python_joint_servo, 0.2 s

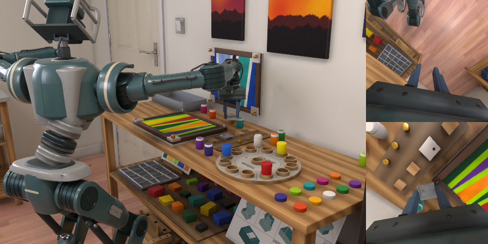R joints 115 73 -117 84 97 -88 -15, 450 -488 76, -1 0 -100, -42 91 0, 40. L joints 114 74 -101 126 103 -96 51, 347 299 123, 0 0 -100, 1 100 0, 30. Torso joints 261. Base. Camera -1078 -998 541, 86 42 -29, 43 -90 -3
right.servo_j([2.005, 1.267, -2.044, 1.474, 1.699, -1.537, -0.260])
right.gripper.move(0.040)
left.servo_j([1.990, 1.287, -1.763, 2.192, 1.791, -1.677, 0.898])
left.gripper.move(0.030)
torso.move(0.261)
base.move(0.000, 0.000, 0.000)

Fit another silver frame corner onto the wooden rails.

right.servo_j([1.986, 1.278, -2.014, 1.515, 1.693, -1.544, -0.539])
right.gripper.move(0.030)
